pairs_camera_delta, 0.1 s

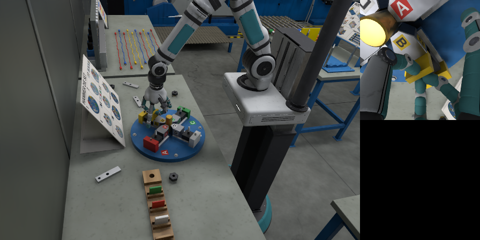R -120 -34 1212, -12 74 66, -85 -41 31, 8, tips 0 -12 133, 89 -29 145, 6 10 133, -6 10 132, -89 -29 145. Base. Camera 835, 8 -78 -62

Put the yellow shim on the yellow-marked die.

position x=-1 y=+5 z=+2 rotation rx=+0.5 ry=+1.0 rz=-1.1 grip=-8 thumb thumb_x=+0 thumb_y=+18 thumb_z=-16 index index_x=+1 index_y=-1 index_z=-1 middle middle_x=-3 middle_y=-17 middle_z=-13 ring ring_x=+2 ring_y=-16 ring_z=-11 little little_x=+0 little_y=+0 little_z=+0 | base forward=+0 left=+0 turn_left=+0.0
